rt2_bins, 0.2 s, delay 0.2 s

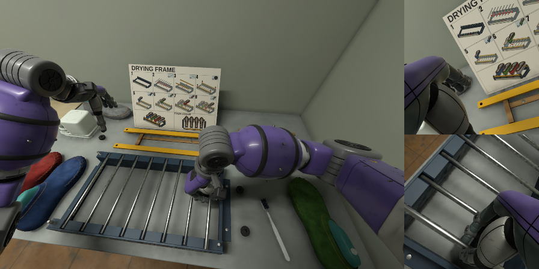R 296 -52 90, -15 -44 -88, 19 87 -46, 5, tips 16 36 124, 24 56 126, 7 56 126, -11 43 56. L 552 250 229, 0 0 -100, -100 0 0, 96, tips 15 12 123, 21 -106 124, 4 -106 125, -12 -107 122. Base. Head -7 49. Camera 147 -10 552, 66 -9 -75, -13 -99 0

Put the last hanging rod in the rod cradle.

0 129 129 121 128 128 129 255 128 128 128 128 128 128 128 128 128 128 128 128 128 128 128 128 128 128 0 128 128 128 128 128 128 128 128 128 128 128 128 128 128 128 128 128
